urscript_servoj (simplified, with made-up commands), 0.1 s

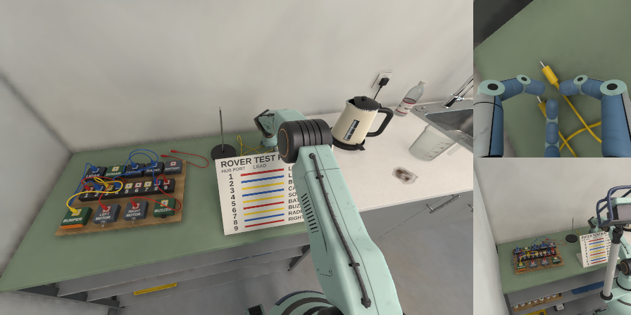R joints 3 61 57 -30 44 -109, 713 -130 877, 25 -37 -90, -52 73 -44, 22, tips 0 -19 133, 17 9 132, -16 9 132. Torso joints 302. Base. Camera 49 196 1554, 67 -12 -73, -18 -98 0
servoj([0.0567, 1.0631, 0.9903, -0.5261, 0.7661, -1.9035])
rq_move(215)
set_thumb([0.000, -0.019, 0.133])
set_index([0.017, 0.009, 0.132])
set_middle([-0.016, 0.009, 0.132])
set_torso([0.302])
set_base([0.000, 0.000, 0.0000])

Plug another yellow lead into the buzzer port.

servoj([0.0648, 1.0931, 0.9755, -0.5295, 0.7384, -1.9124])
set_thumb([0.000, -0.019, 0.132])
set_index([0.017, 0.009, 0.133])
set_middle([-0.016, 0.009, 0.133])
